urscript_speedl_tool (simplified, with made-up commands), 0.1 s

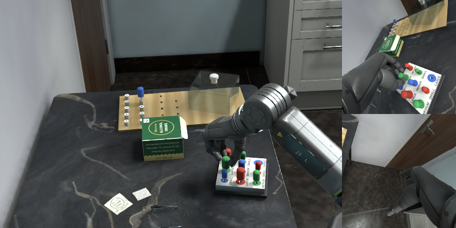R 252 559 1540, 0 100 0, -88 0 47, 96, tips 15 -12 123, 21 106 124, 4 106 125, -13 107 122, -28 104 102. L 85 732 936, -3 100 3, 69 5 -72, 16, tips 15 -30 125, 24 -61 126, 7 -63 125, -10 -43 56, -22 -42 51. Camera 796, -3 55 84, 100 5 0

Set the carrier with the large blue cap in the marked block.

right: speedl(in_tool([0.000, 0.000, 0.000, 0.00, 0.00, 0.00]), a=5)
right: rq_move(0)
right: set_thumb([0.000, 0.000, 0.000])
right: set_index([0.000, 0.000, 0.000])
right: set_middle([0.000, 0.000, 0.000])
right: set_ring([0.000, 0.000, 0.000])
right: set_little([0.000, 0.000, 0.000])
left: speedl(in_tool([0.000, 0.000, 0.000, 0.00, 0.00, 0.00]), a=5)
left: rq_move(187)
left: set_thumb([0.000, 0.000, 0.000])
left: set_index([0.000, 0.000, 0.000])
left: set_middle([0.000, 0.010, 0.001])
left: set_ring([0.000, 0.010, 0.010])
left: set_little([0.010, 0.010, 0.010])
